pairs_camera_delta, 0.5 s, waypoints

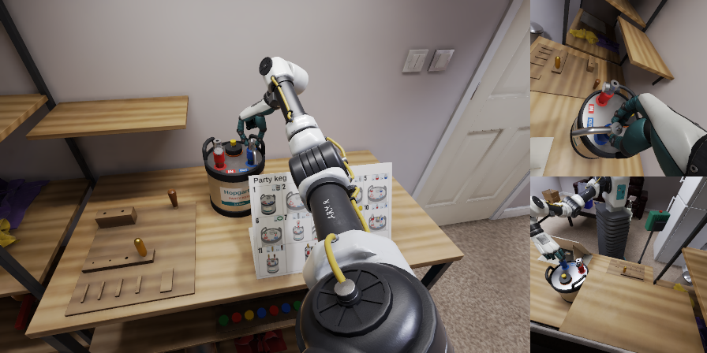R -42 -110 808, -4 82 56, -96 -19 21, 17, tips 14 29 124, 24 60 125, 7 61 125, -10 43 56, -22 42 51. Base. Head -56 38. Camera 699, 2 -78 -63

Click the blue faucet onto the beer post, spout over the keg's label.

position x=+0 y=+5 z=+3 rotation rx=-0.1 ry=+0.1 rz=+0.0 grip=-16 thumb thumb_x=+4 thumb_y=+27 thumb_z=-10 index index_x=-3 index_y=-14 index_z=-6 middle middle_x=-1 middle_y=-12 middle_z=-5 ring ring_x=+0 ring_y=+0 ring_z=+0 little little_x=+1 little_y=-1 little_z=+1 | base forward=+0 left=+0 turn_left=+0.0
